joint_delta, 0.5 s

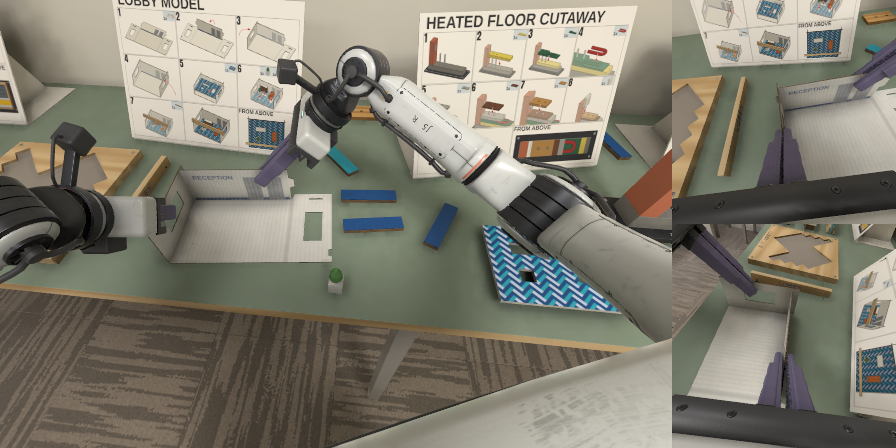R joints 58 20 -45 76 -104 75 -37, 592 -2 65, 18 65 -74, 97 -26 1, 7. L joints 48 47 -52 122 -143 77 45, 546 168 65, 66 -16 -73, -26 -96 -2, 1. Torso joints 289. Base. Camera 143 -20 452, 61 -17 -78, -26 -96 0

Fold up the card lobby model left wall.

R503508495543466496592527 L500500499500498500499499 B500500500
